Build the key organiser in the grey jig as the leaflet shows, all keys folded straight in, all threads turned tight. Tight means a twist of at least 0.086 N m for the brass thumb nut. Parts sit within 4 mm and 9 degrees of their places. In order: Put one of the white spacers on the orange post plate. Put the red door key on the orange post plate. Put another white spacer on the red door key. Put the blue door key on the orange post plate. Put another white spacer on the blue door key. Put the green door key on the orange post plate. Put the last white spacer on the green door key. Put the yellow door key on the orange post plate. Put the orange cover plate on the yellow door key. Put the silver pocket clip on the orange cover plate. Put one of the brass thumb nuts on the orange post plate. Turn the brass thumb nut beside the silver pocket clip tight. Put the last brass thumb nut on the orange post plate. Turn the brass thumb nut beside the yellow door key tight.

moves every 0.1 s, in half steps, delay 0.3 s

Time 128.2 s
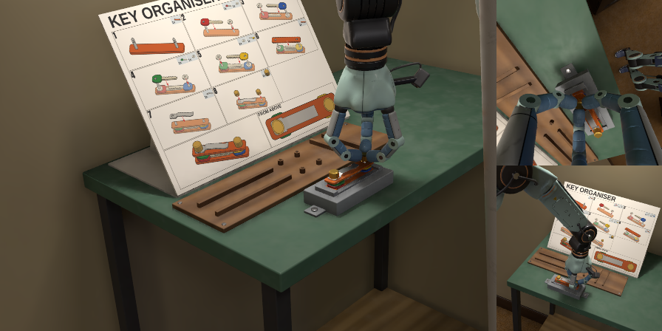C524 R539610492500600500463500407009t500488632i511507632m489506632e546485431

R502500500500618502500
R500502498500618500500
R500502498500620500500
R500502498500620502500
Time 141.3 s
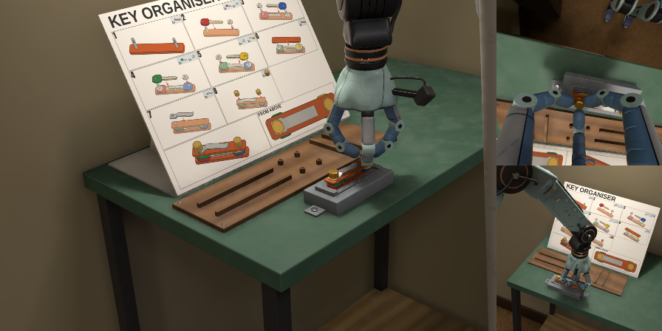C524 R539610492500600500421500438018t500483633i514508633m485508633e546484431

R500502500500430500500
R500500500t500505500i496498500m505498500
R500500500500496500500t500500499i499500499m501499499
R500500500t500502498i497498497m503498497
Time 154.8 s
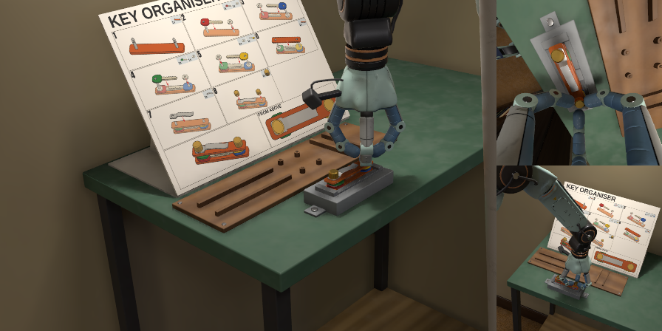C524 R539610492500600500488500599017t500483632i515508633m485508632e546484431

R500500500500382498500
R500500500500378498500
R500500500500380498500
R500500500500380498500
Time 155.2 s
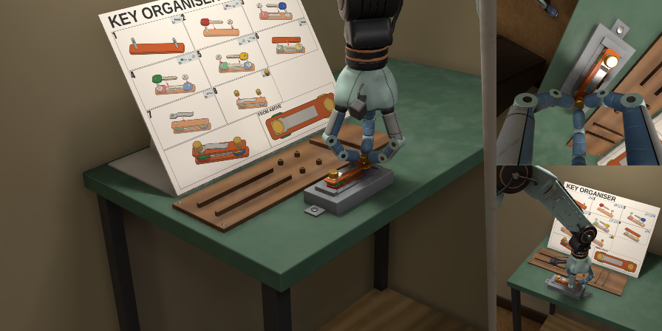C524 R539610492500600500422500563017t500483632i515508633m485508632e546484431

R500500500500380498500
R500500500500380498500
R500500500500382498500
R500500500500382498500
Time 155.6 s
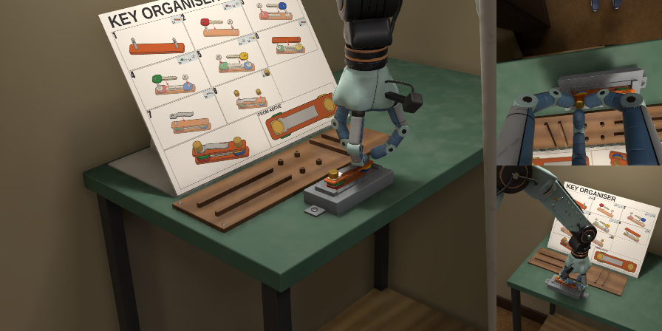C524 R539610492500600500406500467017t500483632i515508633m485508632e546484431

R500500500500386498500t500505500i496498500m504498500
R500502500500430500500
R500502500500476500500t500505500i495498500m504498500
R500500500t500499500i495497500m501500500
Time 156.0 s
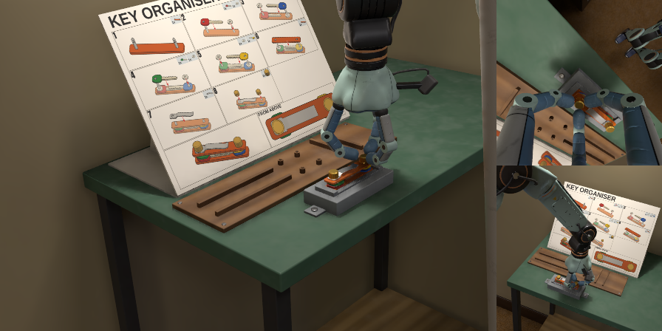C524 R539610492500600500466500406017t500484632i515508633m485508632e546484431

Rt500501499i498498498m503499498
Rt500505496i493496494m508496494
Rt500508495i491495492m510494493
Rt500505497i494497495m507496495
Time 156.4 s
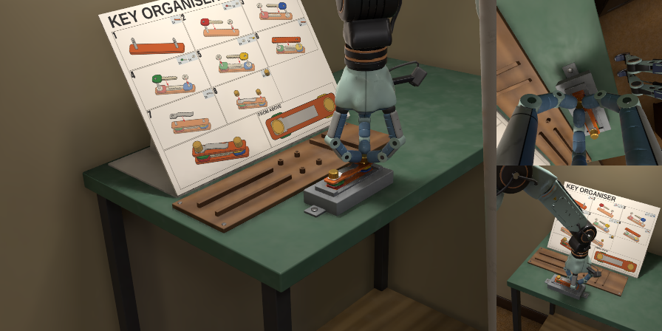C524 R539610492500600500486500401009t500487632i510506632m489506632e546484431

Rm507496496
Rt500505497m507496495
Ri493496495
R500500500500508500500
R500500500500546500500
R500500500500590502500
R500500500500610502500
R500500500500614502500m507495495
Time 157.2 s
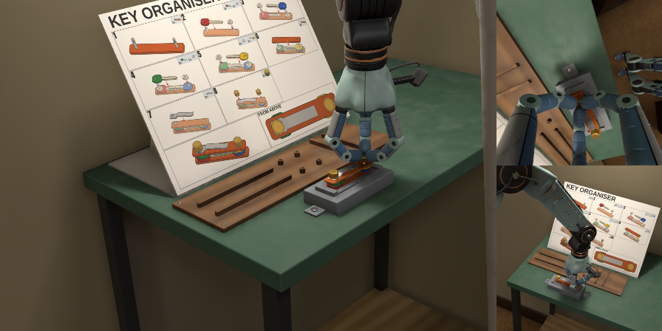C524 R539610492500600500479500402008t500488632i510506632m489506632e546484431

R500500500500614502500t500506496i492496494m508494494
R500500500500614500500i491496494
R500500500500616500500t500507496i490495493m509493493
R500500500500616502500t500508495i490495492m510493492
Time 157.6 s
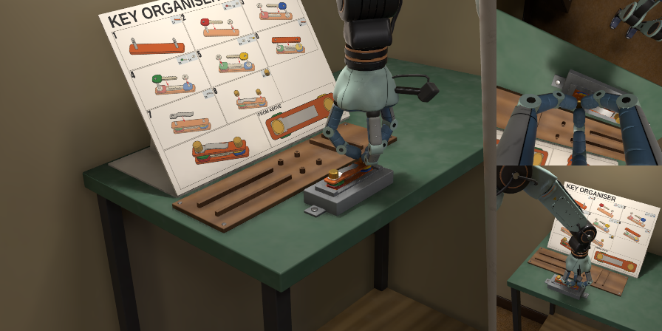C524 R539610492500600500410500457008t500488632i510506632m489506632e546484431

R500500500500614502500i489494492
R500500500500616502500i489494491m511492491
R500500502500616502500t500509494i488494490m512491490
R500500500500612502500
